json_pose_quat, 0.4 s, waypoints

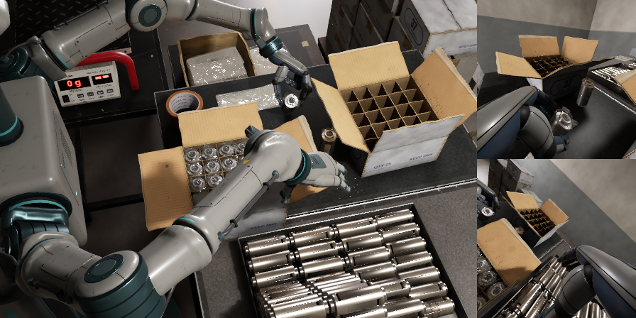R 576 -166 241, 0 0 -100, 98 17 0, 93, tips 15 -10 122, 21 103 119, 4 105 123, -13 105 119, -28 101 98. L 679 194 76, -22 -62 -75, -96 29 5, 32, tips 14 -20 122, 24 -67 123, 6 -68 123, -8 -29 64, -17 -31 56. Camera 279 -681 1147, 16 56 -81, 96 -28 0
{"right": {"position": [0.576, -0.166, 0.241], "rotation": [0.000, 0.643, 0.766, 0.000], "gripper": 0.093, "thumb": [0.015, -0.010, 0.122], "index": [0.021, 0.103, 0.119], "middle": [0.004, 0.105, 0.123], "ring": [-0.013, 0.105, 0.119], "little": [-0.028, 0.101, 0.098]}, "left": {"position": [0.679, 0.194, 0.076], "rotation": [0.297, 0.565, -0.745, 0.194], "gripper": 0.032, "thumb": [0.014, -0.020, 0.122], "index": [0.024, -0.067, 0.123], "middle": [0.006, -0.068, 0.123], "ring": [-0.008, -0.029, 0.064], "little": [-0.017, -0.031, 0.056]}}

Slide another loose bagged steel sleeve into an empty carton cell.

{"left": {"position": [0.680, 0.222, 0.085], "rotation": [0.390, 0.577, -0.622, 0.357], "gripper": 0.018, "thumb": [0.017, -0.041, 0.116], "index": [0.023, -0.055, 0.120], "middle": [0.005, -0.056, 0.118], "ring": [-0.008, -0.029, 0.063], "little": [-0.016, -0.031, 0.057]}}
